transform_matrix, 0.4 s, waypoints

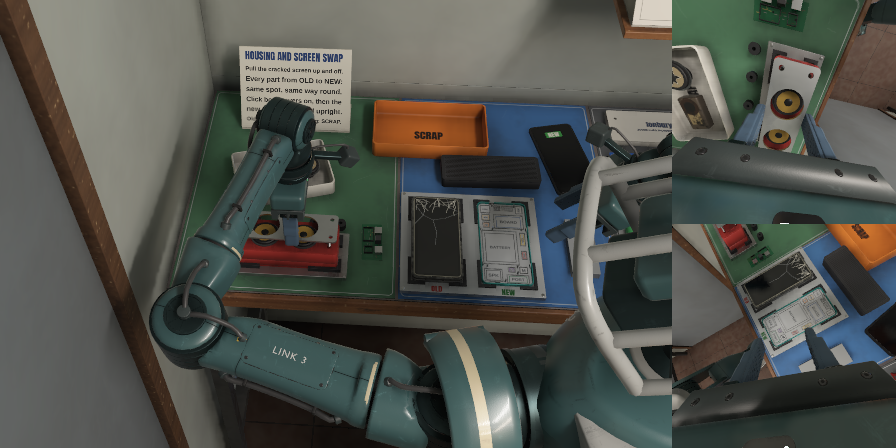R 349 -29 136, 30 51 -81, 86 -51 -1, 57. L 452 352 83, 0 0 -100, -97 23 0, 52. Base. Camera -308 417 1010, 62 -11 -77, -17 -98 0
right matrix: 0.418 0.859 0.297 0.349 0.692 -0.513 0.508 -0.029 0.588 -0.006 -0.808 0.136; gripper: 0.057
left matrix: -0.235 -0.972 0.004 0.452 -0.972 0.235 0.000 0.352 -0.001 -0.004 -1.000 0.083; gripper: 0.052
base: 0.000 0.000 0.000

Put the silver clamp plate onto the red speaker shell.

right matrix: 0.418 0.858 0.298 0.349 0.692 -0.513 0.508 -0.029 0.589 -0.006 -0.808 0.136
left matrix: -0.230 -0.973 0.005 0.452 -0.973 0.230 0.003 0.354 -0.004 -0.004 -1.000 0.082; gripper: 0.044
